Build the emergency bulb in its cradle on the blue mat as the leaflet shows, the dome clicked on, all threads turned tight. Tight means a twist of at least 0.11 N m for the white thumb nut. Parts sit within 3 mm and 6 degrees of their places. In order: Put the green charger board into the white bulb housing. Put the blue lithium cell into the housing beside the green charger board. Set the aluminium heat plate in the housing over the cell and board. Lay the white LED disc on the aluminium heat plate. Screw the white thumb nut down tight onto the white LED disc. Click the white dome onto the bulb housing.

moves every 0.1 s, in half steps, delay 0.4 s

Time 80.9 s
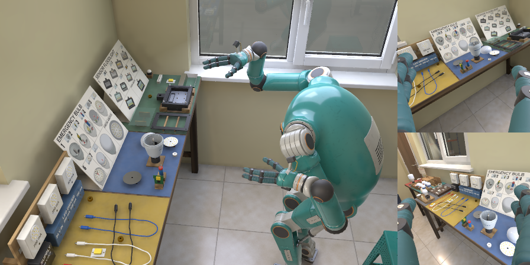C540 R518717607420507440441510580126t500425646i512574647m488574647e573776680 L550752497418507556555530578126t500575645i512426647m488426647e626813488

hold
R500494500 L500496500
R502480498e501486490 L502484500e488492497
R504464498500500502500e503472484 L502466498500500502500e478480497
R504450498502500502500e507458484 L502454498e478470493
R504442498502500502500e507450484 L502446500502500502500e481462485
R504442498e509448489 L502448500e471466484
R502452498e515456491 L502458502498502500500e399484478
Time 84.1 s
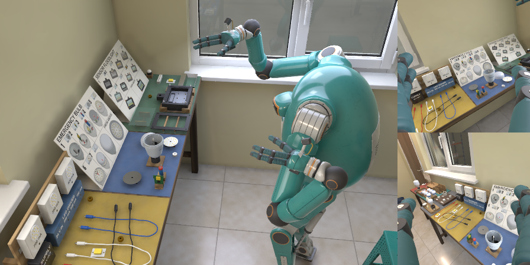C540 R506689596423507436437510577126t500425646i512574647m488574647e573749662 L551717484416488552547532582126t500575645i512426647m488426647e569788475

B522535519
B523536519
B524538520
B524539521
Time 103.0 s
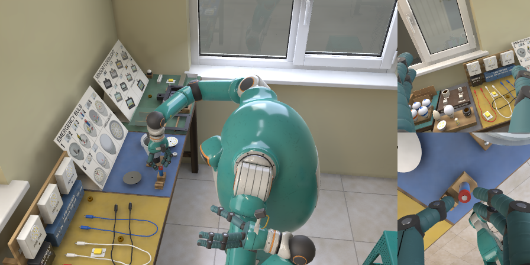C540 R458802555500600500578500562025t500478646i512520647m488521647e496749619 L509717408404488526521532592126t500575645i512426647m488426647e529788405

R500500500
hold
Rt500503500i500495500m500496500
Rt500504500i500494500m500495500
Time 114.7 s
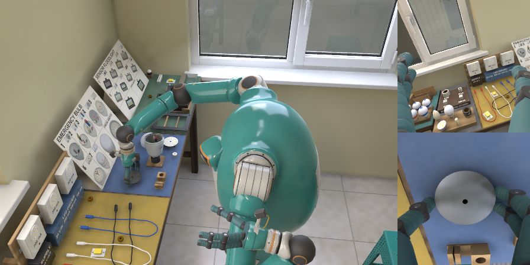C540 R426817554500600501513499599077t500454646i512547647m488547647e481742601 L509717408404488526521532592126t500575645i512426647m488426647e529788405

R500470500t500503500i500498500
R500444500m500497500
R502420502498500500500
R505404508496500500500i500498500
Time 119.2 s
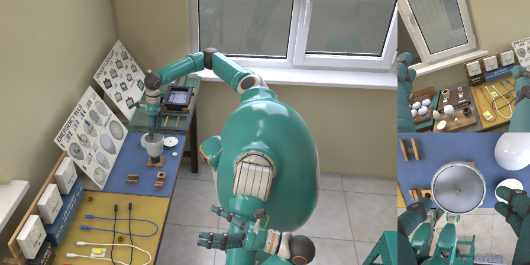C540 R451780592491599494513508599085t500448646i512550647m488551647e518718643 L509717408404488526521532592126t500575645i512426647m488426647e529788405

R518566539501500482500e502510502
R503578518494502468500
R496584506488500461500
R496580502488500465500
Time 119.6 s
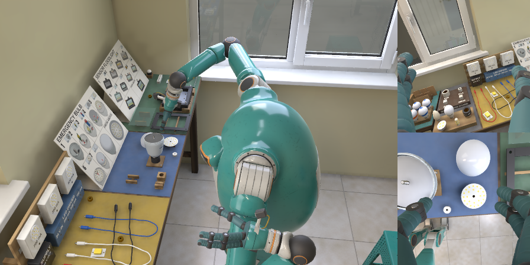C540 R462784611470595510514494599086t500448646i512551646m488551647e538711649 L509717408404488526521532592126t500575645i512426647m488426647e529788405

R498560500491500477500
R500536500497500490500
hold
R500502500
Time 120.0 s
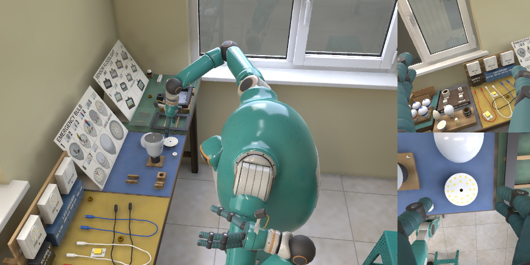C540 R464801615493600504513497599086t500448646i512551646m488551647e528721647 L509717408404488526521532592126t500575645i512426647m488426647e529788405

R498500500500500500500
hold
R500500500
R500504500t500501500i500499500
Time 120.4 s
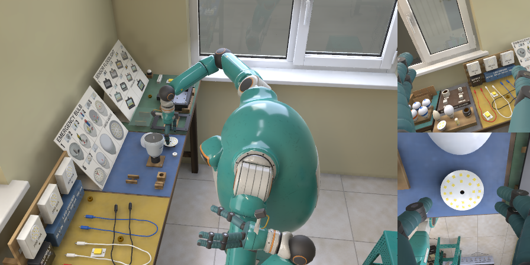C540 R464808615500600502513498599086t500448646i512551646m488551647e526724646 L509717408404488526521532592126t500575645i512426647m488426647e529788405

R500518498t500503500i500497500m500498500
R502528496i500496500
R502528498i500498500m500499500
R500524500t500502500i500498500m500499500
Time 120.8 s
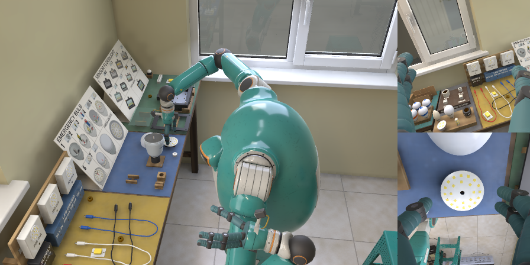C540 R464808615500600502513498599086t500448646i512551646m488551647e526725646 L509717408404488526521532592126t500575645i512426647m488426647e529788405

R498524500t500499500
R500518500t500501500i500497500m500498500
Rt500499500i500498500m500499500
Rt500502500i500498500m500498500
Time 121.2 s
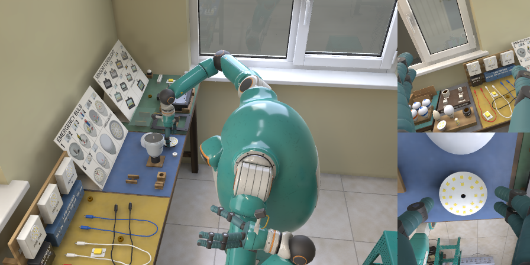C540 R464813614500600502513498599081t500451646i512548646m488550647e525728646 L509717408404488526521532592126t500575645i512426647m488426647e529788405

Rt500501500i500499500m500499500
Ri500501500m500499500
Rt500507500i500495500m500493500
Rt500509500m500490500
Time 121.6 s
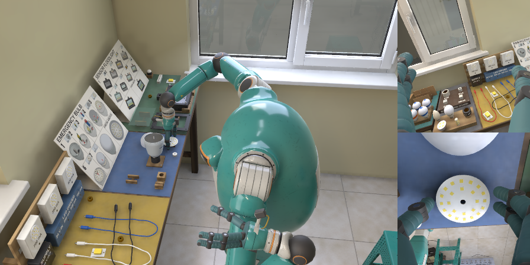C540 R464816614500600502513498599078t500452646i512546646m488548647e525729645 L509717408404488526521532592126t500575645i512426647m488426647e529788405

Rt500503500i500495500m500495500
Ri500495500m500500499
Rt500502499i500498500m500499499
Rt500504500i500499500m500498500
R500492500
R500476500
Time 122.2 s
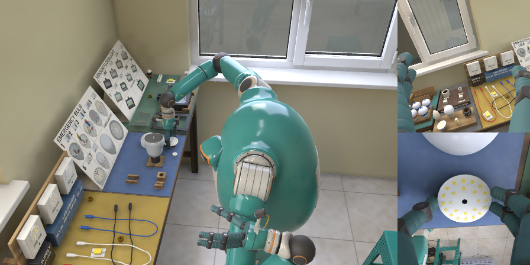C540 R464816614500600502513498599068t500457646i512542646m488542647e525729645 L509717408404488526521532592126t500575645i512426647m488426647e529788405

R498452500i500498500m500497500
R500430500498500500500
R498414494494500500500
R495404490492500499500
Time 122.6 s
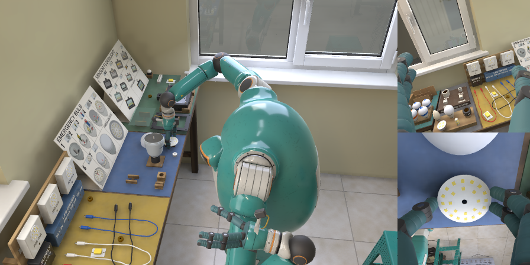C540 R464815614500600502513498599067t500458646i512542646m488542647e525728646 L509717408404488526521532592126t500575645i512426647m488426647e529788405

R487404477492500499500
R478414463492500499500
R471430446492500499500
R462450433492500499500e451496481
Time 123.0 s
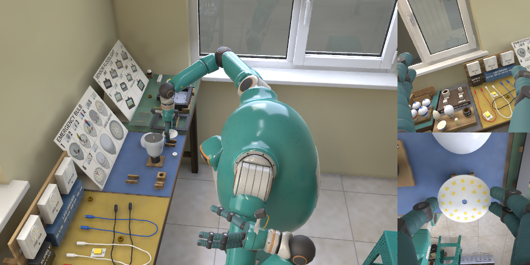C540 R464799613500600499513501599067t500458646i512542646m488542647e528720647 L509717408404488526521532592126t500575645i512426647m488426647e529788405

R458470427492500499500
R459490425
R466504438496500502500
R475514458
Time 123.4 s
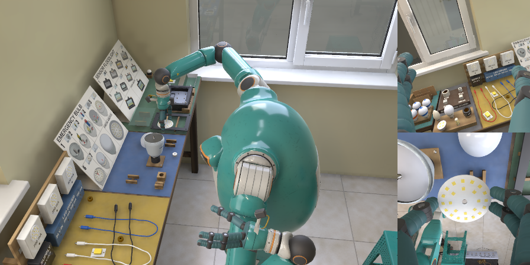C540 R458782604500600493513507599067t500458646i512542646m488542647e521716644 L509717408404488526521532592126t500575645i512426647m488426647e529788405

R487512477
R495506490
hold
hold
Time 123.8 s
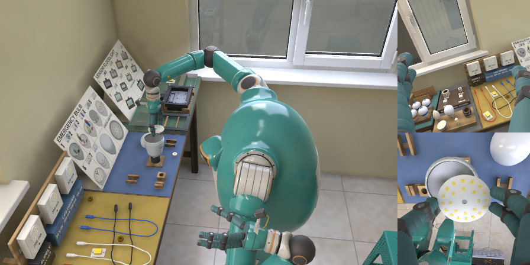C540 R450780590499599490513510599067t500458646i512542646m488542647e510720639 L509717408404488526521532592126t500575645i512426647m488426647e529788405

hold
R500506498
R498512496500500498500
R498514496
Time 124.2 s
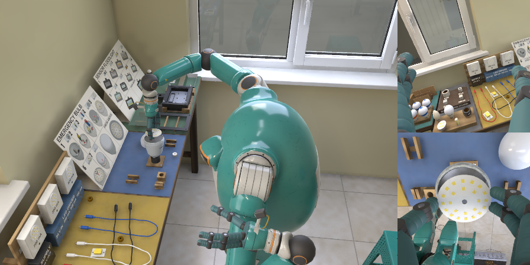C540 R449782588499599490513510599067t500458646i512542646m488542647e509721638 L509717408404488526521532592126t500575645i512426647m488426647e529788405

R500512498
R500510498
R500510498
hold
hold
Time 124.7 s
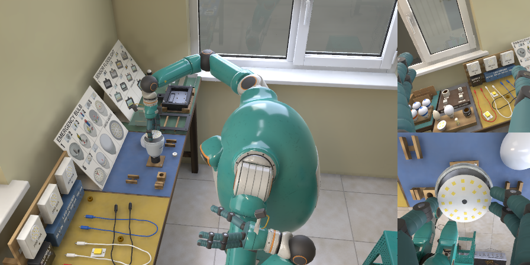C540 R449784587500599490513510599067t500458646i512542646m488542647e508722638 L509717408404488526521532592126t500575645i512426647m488426647e529788405

hold
Rt500501500i500499500m500499500
Rt500501500i500500501m500500501
Rt500498500i500502500m500502500
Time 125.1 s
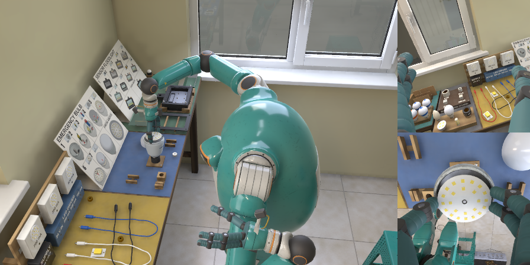C540 R449785587500599490513510599067t500457646i512542646m488542647e508723637 L509717408404488526521532592126t500575645i512426647m488426647e529788405

Rt500497500i500503500m500503500
Rt500497500
hold
R500494500t500498500
R500480502t500499500
R500468504
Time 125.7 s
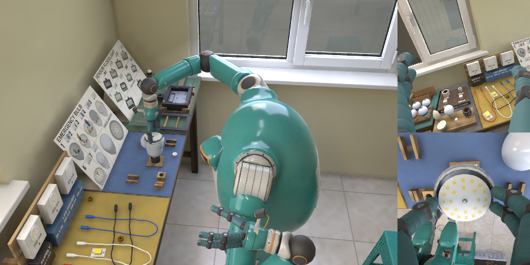C540 R449785587500599490513510599072t500455646i512544647m488544647e508723637 L509717408404488526521532592126t500575645i512426647m488426647e529788405

R502464504
R502474502
R500488500
hold
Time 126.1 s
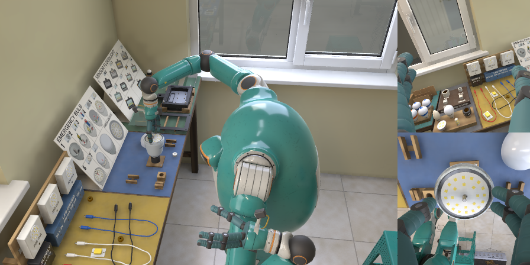C540 R449783587500599490513510599074t500454646i512545647m488545647e509721638 L509717408404488526521532592126t500575645i512426647m488426647e529788405

hold
hold
R504482500502512502500t500508500i500492500m500492500 L494512496498510494500t500492500i500509500m500509500e514508507
R510464503504528506500t500512500i500488500m500488500 L485528491497518490500t500488500i500512500m500512500e527518520
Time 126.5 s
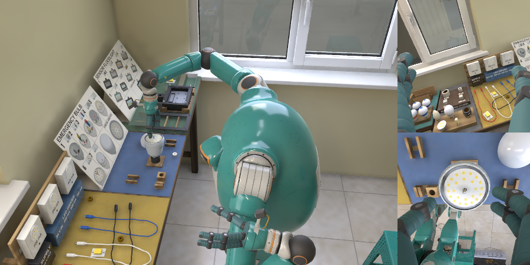C540 R449778588500599490513510599074t500454646i512545647m488545647e509719638 L509717408404488526521532592126t500575645i512426647m488426647e529788405

R528456508503548512500t500511500i500488500m500488500 L467550490497522488500t500489500i500511500m500511500e531530544
R545462513503564516500t500512500i500488500m500488500 L448570497497524486500t500491503i500506502m500506502e536538564
R555482517503574518500t500512500i500488500m500488500 L431586510497522488500t500502500i500502500m500502500e539542583
R557508518499578516500t500503499i500498499m500497499 L417594521497518490500t500501499e544538591
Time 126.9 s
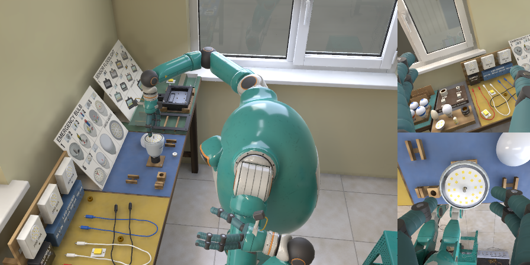C540 R449774588497600491523509597062t500460646i512539647m488539647e510717639 L507720408406492533529532590116t500568646i512434647m488434647e531790407

R551524515493578516500t500504499i500497499m500496499 L414590533497514490500t500501498e551530585
R543530513491576513500i500499500m500499500 L415582545499510492500t500492501i500505501m500505501e558518572
R539540510487576509500t500504500i500497500m500497500 L410580558498508494500t500474501i500519501m500519501e544514571
R531544510486578507500t500503500 L407578572496508494500t500493500i500505500m500505500e499514578
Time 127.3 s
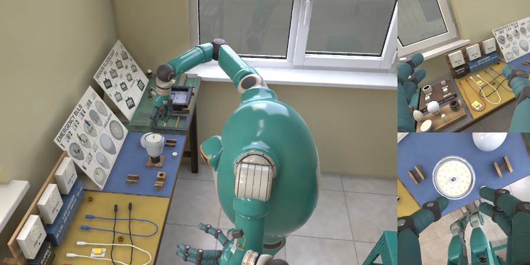C540 R460771591481598499567514573037t500473646i512526647m488526647e523711645 L493738410413501549546531583107t500564647i512440647m488440647e539799424

R520546507484578503500i500498500m500497500 L415564579496508494500t500508498i500494498m500494498
R510554505480576497500t500502500 L423552579498506494500e480506571
R502556502480576493500i500498500 L424546589498506496500i500492499m500492499e508500557
R500554500483572491500i500499500 L445532575498504496500e518498533
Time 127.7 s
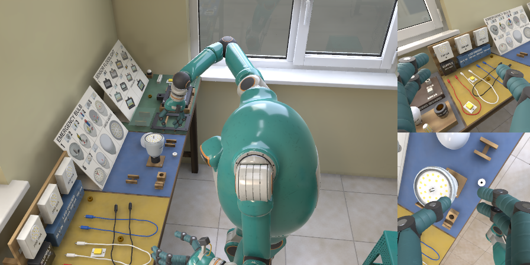C540 R469778594473596505594525524032t500475645i512525646m488525646e531711648 L474756422417506556555529578079t500547647i512451648m488451648e546802440

R500534500488546493500t500499500i500499500 L476514537e511500513
R500512500 L496502506500500500500
hold
hold
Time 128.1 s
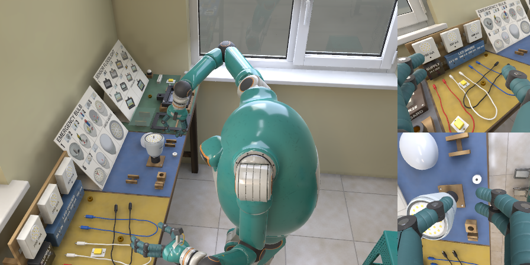C540 R470790594480598506592521467029t500477645i512523646m488523646e528719647 L459766441420509560560528575104t500561645i512440647m488440647e545803452

R500500500500500500500
L498498502
L492494507500502500500
L483486515502504500500e489500491
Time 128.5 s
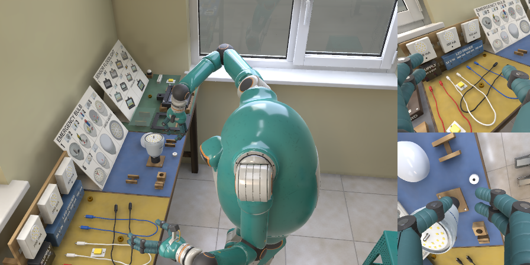C540 R470791594482598505590519460030t500476645i512523646m488522646e528720647 L458767441420509560560528575105t500562645i512439647m488439647e545803452

L477480523504506502500e483500485
L470472530506508502500e475500482
L463466540506510502500e467500478
L459456550506512502500e460498473
L458454559506514502500e456496473
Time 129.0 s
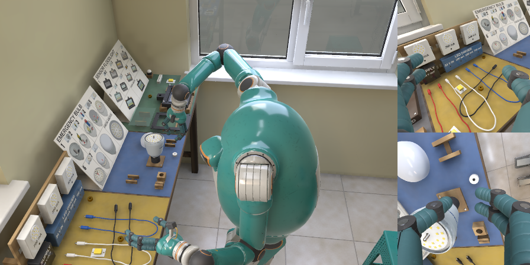C540 R470791594481598505590519460030t500476645i512523646m488522646e528720647 L455764444422508562562528574105t500562645i512439647m488439647e543803451

L462448570506516502500e452494471
L465446580506518500500e446492469
L468444588506518500500e442488466
L474444597506520498500e440484464
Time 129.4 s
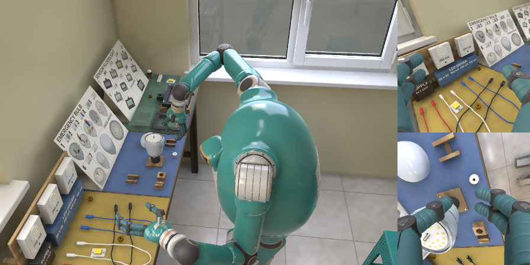C540 R470791594482598505590519460030t500476645i512523646m488522646e528720647 L446755455428504569568526569105t500562645i512439647m488439647e534802445

L483448603504520498500e436478464
L493454608500520498500e436476464
L503464610498520496500e436470464
L511470611498522494500e436464462
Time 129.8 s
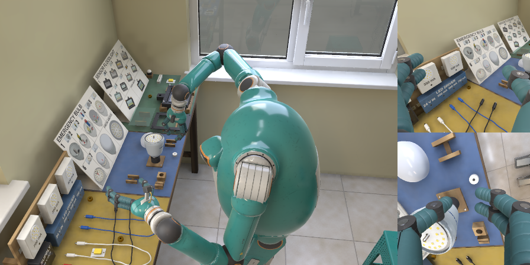C540 R470791594482598505590519460030t500476645i512523646m488522646e528720647 L439743475438501579577523560105t500562645i512439647m488439647e522800438

L519484609496520494500e438462462
L526496604495518492500e440458464
L530508596493518492500e442456464
L533518586493518492500e446452465
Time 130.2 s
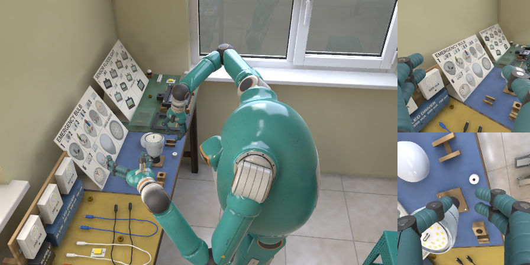C540 R470791594482598505590519460030t500476645i512523646m488522646e528720647 L440734499451504587586520547105t500562645i512439647m488439647e507793430

L535532574491514489500e452450465
L534538562489512489500e456448467
L533544552489512489500e460448469
L529550542489510489500e466450470
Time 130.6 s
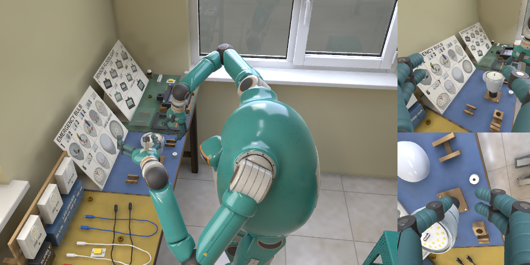C540 R470791594482598505590519460030t500476645i512523646m488522646e528720647 L446736521464511592592517534105t500562645i512439647m488439647e495784423

L526554530489506489500e470452472
L523552519489506489500e474452474
L519550511489504489500e479456477
L514546505491502491500e483460479
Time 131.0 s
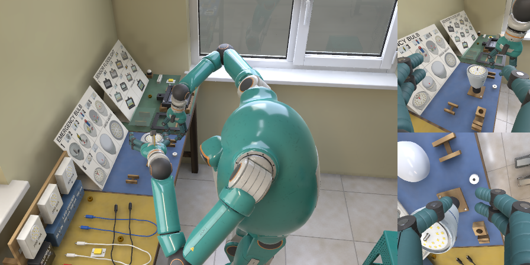C540 R470791594482598505590519460030t500476645i512523646m488522646e528720647 L454745532472521594596512526105t500562645i512439647m488439647e486773416

L512544501493502492500e487464481
L510538499493502492500e489470485
L506526496494502494500e491474489
L504522496494500496500e493482492
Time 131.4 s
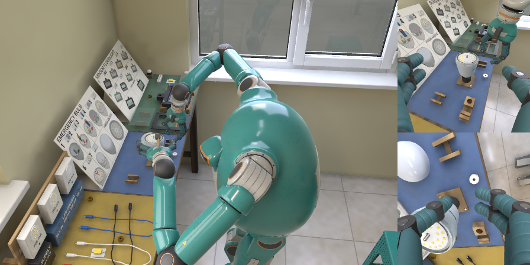C540 R470791594481598505590519460030t500476645i512523646m488522646e528720647 L458756535476530592597507523105t500562645i512439647m488439647e481763411

L504514498496500498500e494488496
L502506498
hold
hold
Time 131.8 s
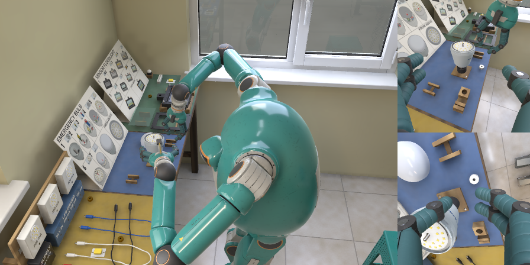C540 R470791594482598505590519460030t500476645i512523646m488522646e528720647 L459763535479536591598504522105t500562645i512439647m488439647e480758409

hold
R500514500498510498500 L497510512
R498528500494524496500 L495524524
R498540500491538489500 L492538538
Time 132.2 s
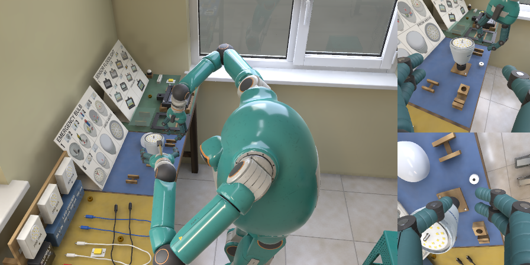C540 R470791594482598505590519460030t500476645i512523646m488522646e528720647 L460764534479536591598504521105t500562645i512439647m488439647e479757408

R498546500487548485500 L489548547
R498548500489554483500 L486562559500500498500
R496548502491552481500e479528489 L484572567
R498544500493540488500 L484568565
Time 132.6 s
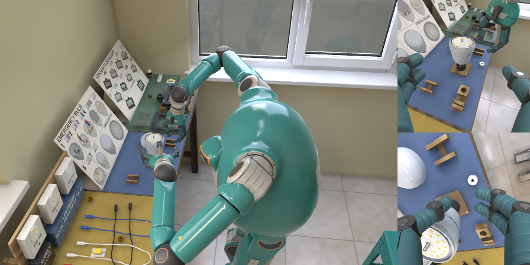C540 R470796594486599504582514445030t500476645i512523646m488522646e526723646 L459769539479536591598504521105t500562645i512439647m488439647e479762413

R498534500496524494500 L487558555
R502522500500512498500 L491546542
R500506500 L492530530
R500500500500500500500 L495516514
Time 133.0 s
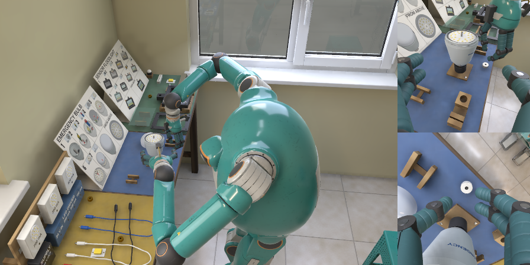C540 R470807594499600500558501418030t500476645i512523646m488522646e523730644 L456783553480536591598503521105t500562645i512439647m488439647e479771426

hold
L500500500
hold
hold
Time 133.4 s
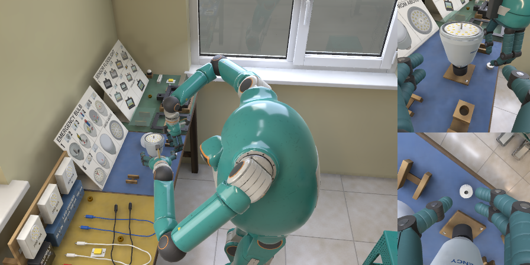C540 R470809594500600500553500415030t500476645i512523646m488522646e522732644 L454791560479537591598503521105t500562645i512439647m488439647e479774433

hold
R498512498
R498526496
R500530496
R500528498
R500526500
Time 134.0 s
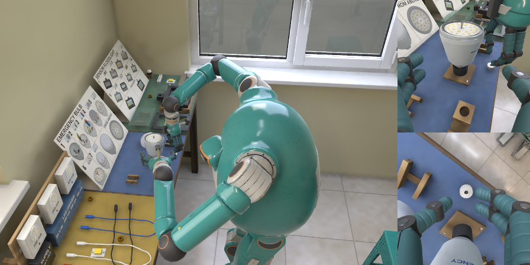C540 R470810594500600500554500416030t500476645i512523646m488522646e522732644 L454791560479537591598503521105t500562645i512439647m488439647e480774433

R500524500
R500514500
R500504500
hold
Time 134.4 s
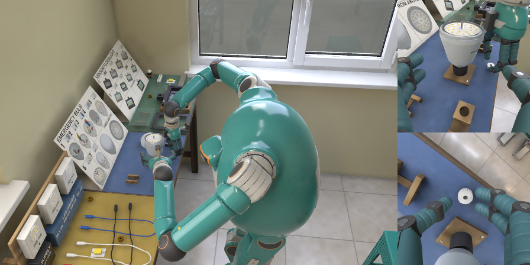C540 R470816593500600500554500416030t500476645i512523646m488522646e521736643 L454791560479537591598503521105t500562645i512439647m488439647e480774433

Rt500502500i500499500m500498500
Rt500503499i500498499m500497499 Lt500497500i500504500m500504500
Rt500507498i500495499m500495499 Lt500494501i500503501m500503501
Rt500510497i500492498m500492498 Lt500497500i500503500m500503500
Lt500496500i500502500m500502500
Rt500498502i500500501m500500501 Lt500493501i500505501m500505501
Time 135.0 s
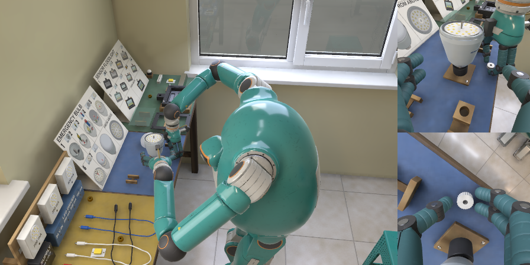C540 R470818593500600500554500416027t500477645i512522646m488521646e521737642 L454791560479537591598503521104t500561645i512440647m488440647e480774433

Ri500503501m500502501 Lt500501500i500500499m500500499
Rt500501500i500499500m500499500 Li500499500m500499500
Rt500508497i500494498m500494498
Rt500509497i500493498m500493498 Li500499500m500499500
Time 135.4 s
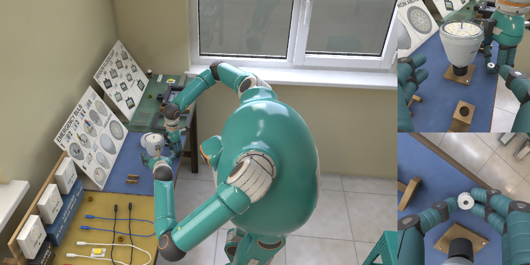C540 R470818593500600500554500416016t500484643i512517645m488516645e521737642 L454791560479537591598503521094t500555646i512444647m488444647e480774433

hold
R500498500500498500500i500494499m500494499
R502484500500488500500
R504468502500474500500t500507498m500494498
